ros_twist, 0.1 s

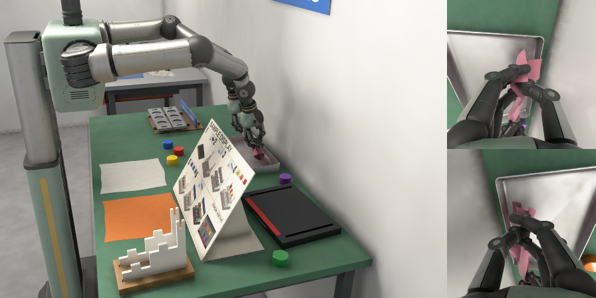R 698 -108 920, 25 0 -97, -97 0 -25, 0, tips 0 7 140, 23 -11 141, 0 20 149, -23 -10 141. L 696 51 923, 27 0 -96, 96 0 27, 0, tips 0 -3 140, 23 6 142, 0 -17 149, -23 4 143. Base. Camera 125 -1543 1617, 26 87 -43, 96 -28 1

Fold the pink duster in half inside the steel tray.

right_twist: {linear: {x: -0.044, y: -0.003, z: -0.036}, angular: {x: 0.00, y: 0.00, z: 0.00}}
right_gripper: {position: 0.000}
right_thumb: {thumb_x: 0.000, thumb_y: 0.000, thumb_z: 0.000}
right_index: {index_x: 0.000, index_y: 0.000, index_z: 0.000}
right_middle: {middle_x: 0.000, middle_y: 0.000, middle_z: 0.000}
right_ring: {ring_x: 0.000, ring_y: 0.000, ring_z: 0.000}
left_twist: {linear: {x: -0.043, y: -0.004, z: -0.036}, angular: {x: 0.00, y: 0.00, z: 0.00}}
left_gripper: {position: 0.000}
left_thumb: {thumb_x: 0.000, thumb_y: 0.000, thumb_z: 0.000}
left_index: {index_x: 0.000, index_y: 0.000, index_z: 0.000}
left_middle: {middle_x: 0.000, middle_y: 0.000, middle_z: 0.000}
left_ring: {ring_x: 0.000, ring_y: 0.000, ring_z: 0.000}
cmd_vel: {linear: {x: 0.000, y: 0.000}, angular: {z: 0.00}}
